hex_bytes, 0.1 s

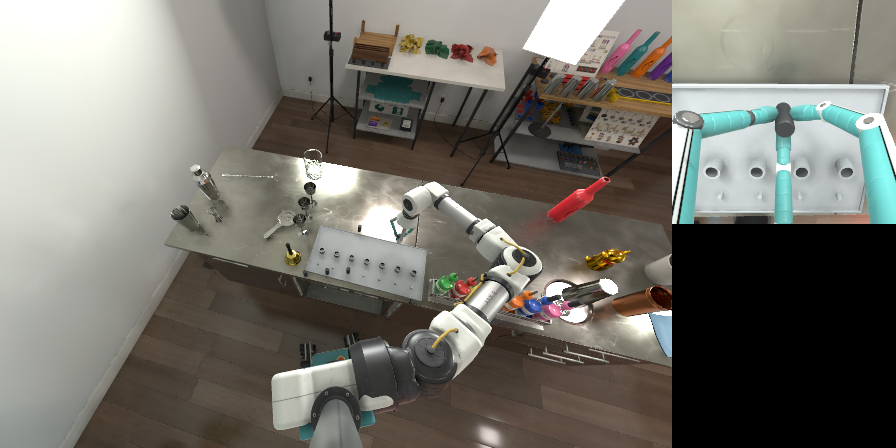R 280 1046 528, 0 100 1, 71 0 -71, 12, tips 0 -13 198, 11 7 199, -10 5 199. Base. Camera 1145, 0 87 50, 100 0 0

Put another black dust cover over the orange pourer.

83A91B788800800800FFF800800800800800800800800800800800800
